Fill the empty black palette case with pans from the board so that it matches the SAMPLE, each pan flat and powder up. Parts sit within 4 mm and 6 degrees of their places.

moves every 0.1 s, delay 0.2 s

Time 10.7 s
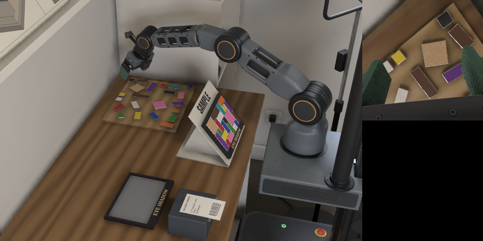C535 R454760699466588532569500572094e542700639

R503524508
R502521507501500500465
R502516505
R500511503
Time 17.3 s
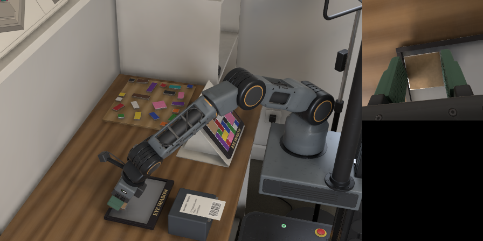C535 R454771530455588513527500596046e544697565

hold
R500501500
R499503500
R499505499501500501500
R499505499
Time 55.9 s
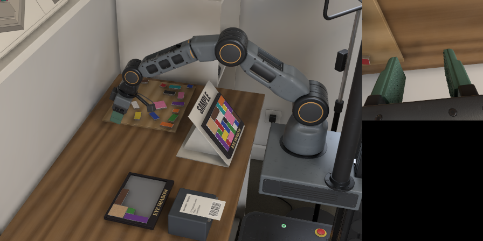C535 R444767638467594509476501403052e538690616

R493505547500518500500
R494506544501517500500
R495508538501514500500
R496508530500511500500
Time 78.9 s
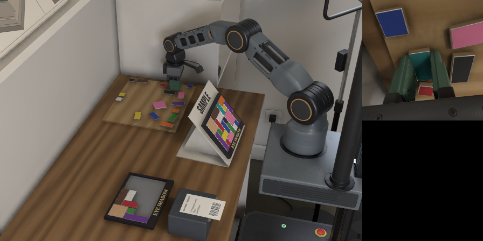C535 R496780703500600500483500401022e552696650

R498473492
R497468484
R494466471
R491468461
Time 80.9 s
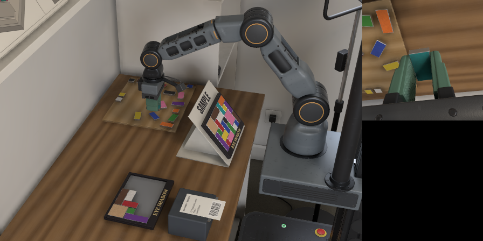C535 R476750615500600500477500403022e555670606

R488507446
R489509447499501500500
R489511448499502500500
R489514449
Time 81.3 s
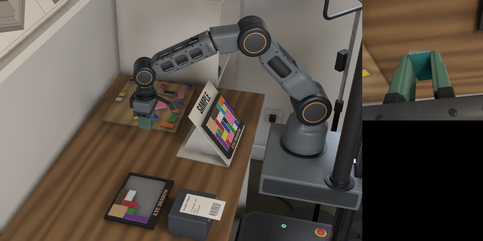C535 R471752592501600501476501403022e550674597

R488517449500501500500
R488520451
R490525455
R492528461500501501500
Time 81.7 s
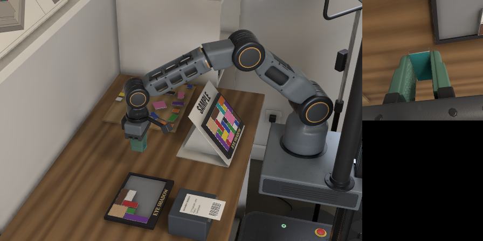C535 R467759570501600501473501404022e544683587

R494528472
R495527482
R497522492499500500500
R499516497
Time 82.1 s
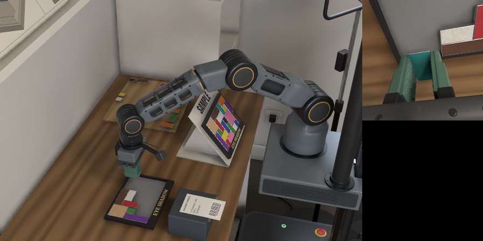C535 R464771555500600501472501404022e539693580

R500508499
hold
hold
hold
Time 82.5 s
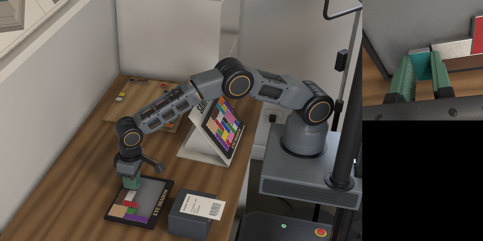C535 R463776554500600501472501404022e538696579

hold
R500502501
R500504501
R500505500
R499504499
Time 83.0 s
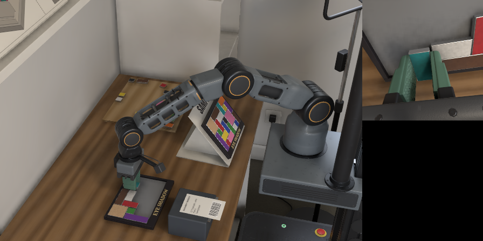C535 R463777554500600500472501404022e538696579

hold
R499501500500500500510
R499500500500500500505
hold
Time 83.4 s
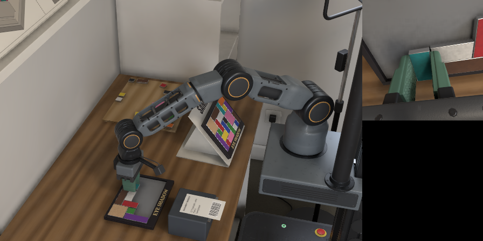C535 R463778553500600501472501404022e537697579

hold
hold
hold
R500492502500501500500
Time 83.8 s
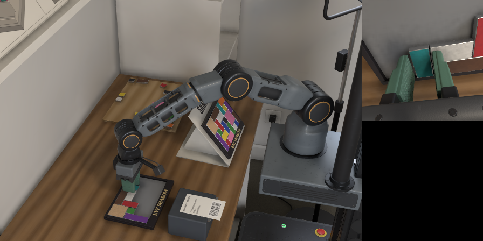C535 R462778553500600501472501404027e537697579

R500486507500503500500
R500483519500507500500
R500485531500512500500
R500487541500516500500
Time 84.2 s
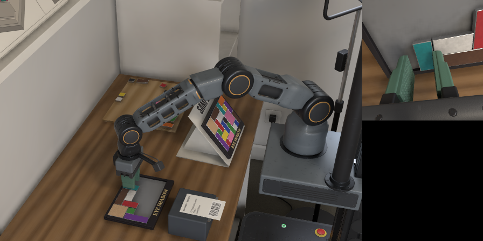C535 R462774557501600501468501405027e538694581

R500490546500518500500
R499493548500519500500
R499495548500519500500
R499496548500520500500
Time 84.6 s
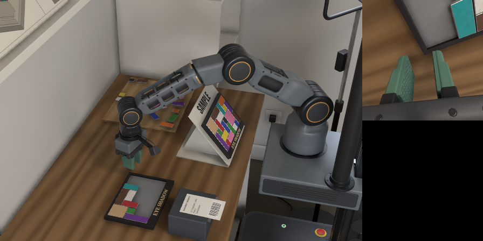C535 R462769576500600500445500417027e540688590

R500497549500520500500
R500497549500519500500
R499499549501519500500
R499499548501519500500
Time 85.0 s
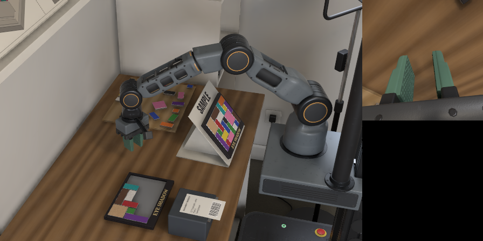C535 R462768597500600500423500436027e540685599

R499500548500519500500
R500501548500519500500
R500502548500519500500
R499503548500519500500
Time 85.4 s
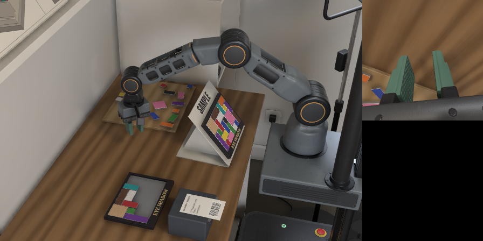C535 R462768617500600500408500461027e540686609

R499504548500519500500
R499505546500518500500
R499506544500517500500
R500508537500514500500
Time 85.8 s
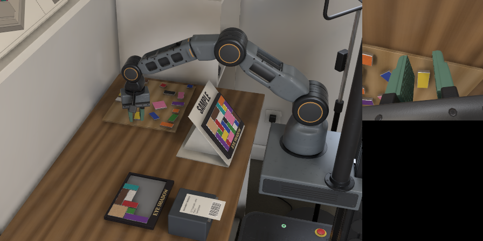C535 R461769638500600500401500488027e539690618

R500509529501511500500
R500510519501508500500
R500510512500505500500
R500506505500502500500
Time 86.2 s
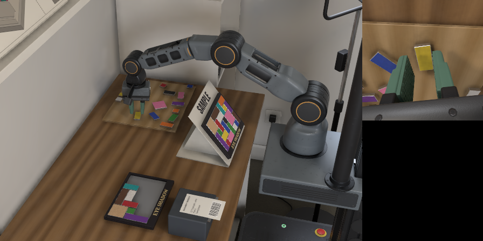C535 R461773651501600500400501506027e537696624

hold
hold
hold
hold
R499504500500499500500
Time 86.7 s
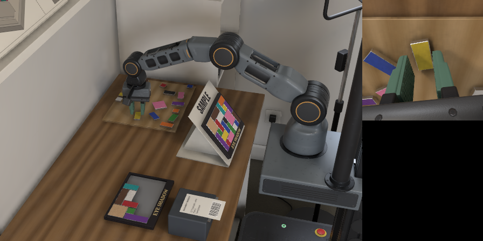C535 R461775652501600500400501507027e537697625

R499509500500498500500
R499511500
R500510500
R500507500
hold
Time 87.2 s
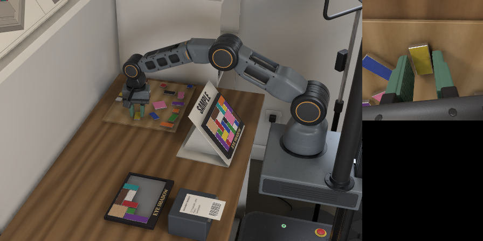C535 R461778652501600500400501506027e536699625

R500500500
R500500500500500500473
hold
hold
hold
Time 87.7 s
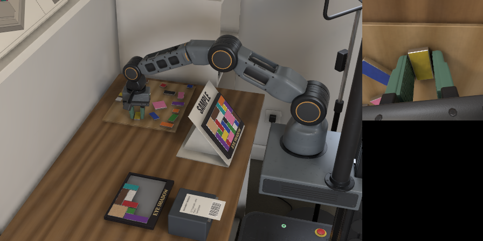C535 R461780652501600500400501506027e536700625

hold
hold
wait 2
R501493498
R501487493
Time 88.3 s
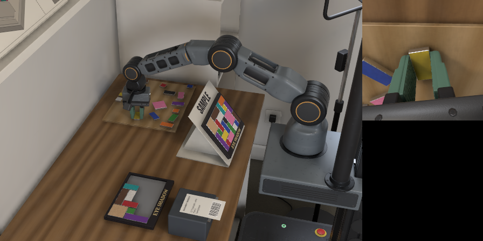C535 R461780652501600500400501506022e536700625

R502484480500501500500
R503486467500502500500
R503488456500502500500
R504490449500503500500
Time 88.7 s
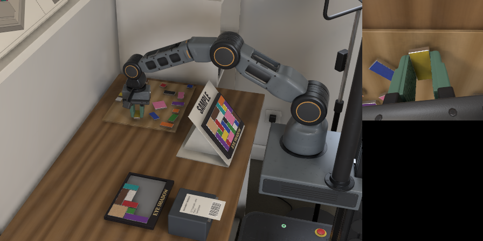C535 R462774644501600500400501507022e538693621

R504493445500503500500
R504494445500503500500
R505496445499503499500
R505496445499503500500
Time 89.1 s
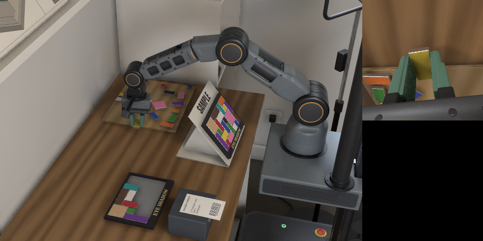C535 R463770621501600501401500511022e540686610

R504497445500503500500
R504498444500503500500
R504499445499503500500
R505499445499503500500
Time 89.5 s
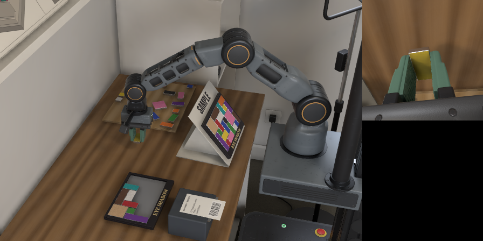C535 R465769598501600501401501516022e542683600

R505500445
R504501445500502500500
R504502444500503500500
R504502445500503500500
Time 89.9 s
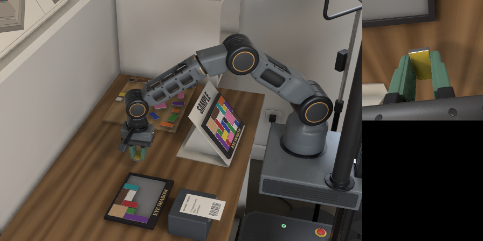C535 R467769574501600501402500519022e543684589

R504503445499503500500
R505504446499503500500
R504506448500503500500
R504507451500502500500
